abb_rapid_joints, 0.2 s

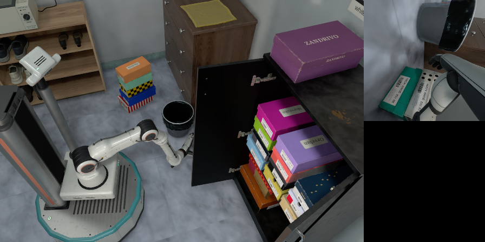R joints -23 75 89 -11 -61 -47, 720 354 114, 87 9 -49, -11 99 0, 136, tips 22 -43 159, 30 174 158, 6 175 159, -17 176 154, -42 171 126. Torso joints 6. Base. Camera 529 -818 1870, 3 64 -77, 100 -5 0
MoveAbsJ [-23.2,75.3,88.7,-11.5,-61.3,-46.8], vmax, fine, tool0;
g_MoveTo 136.3;
Set_thumb [21.6,-42.6,158.7];
Set_index [29.9,173.7,158.5];
Set_middle [5.9,174.9,159.5];
Set_ring [-17.3,175.6,153.8];
Set_little [-41.5,171.1,126.2];
Set_torso [5.8];
Set_base [0.0,0.0,0.0];

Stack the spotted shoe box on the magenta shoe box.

MoveAbsJ [-22.7,76.4,85.5,-13.6,-59.3,-45.9], vmax, fine, tool0;
Set_thumb [21.3,-42.4,158.0];
Set_index [29.8,172.9,159.0];
Set_ring [-17.2,175.7,153.8];
Set_little [-41.1,171.4,126.0];
Set_base [0.0,0.1,0.0];
